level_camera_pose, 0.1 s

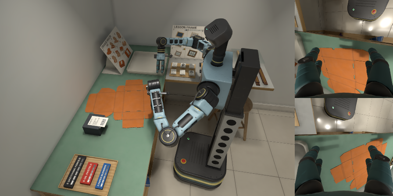R 76 898 1278, -5 91 -42, -13 -42 -90, 112, tips 19 -66 131, 19 66 131, -19 66 131, -19 -66 131. L 31 898 939, 6 90 42, -12 43 -90, 112, tips 19 66 131, 19 -66 131, -19 -66 131, -19 66 131. Base. Camera 1027, -2 68 73, 100 3 0
R519724570495591458487458410112t500500500i500500500m500500500r500500500 L508725485506590542488543410112t500500500i500500500m500500500r500500500 B500500500

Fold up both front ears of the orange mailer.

R522723569494591458488458410112 L510723484505590542488543410112 B514499519
